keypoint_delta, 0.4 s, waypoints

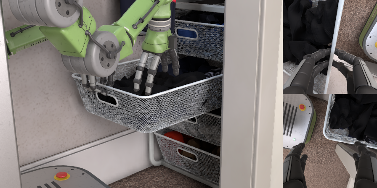R 36 349 1264, -4 98 19, 56 -13 82, 126, tips 18 -74 147, 18 74 147, -18 74 147, -18 -74 147. L -129 418 1419, 26 92 29, -60 39 -69, 1, tips 18 15 145, 18 -2 144, -18 -6 144, -18 11 144. Camera 897, -1 30 95, 100 2 0

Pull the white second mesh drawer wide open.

R500500500500500500500499500 L488500490494504493500501501t500501500i500496501m500496501r500501500
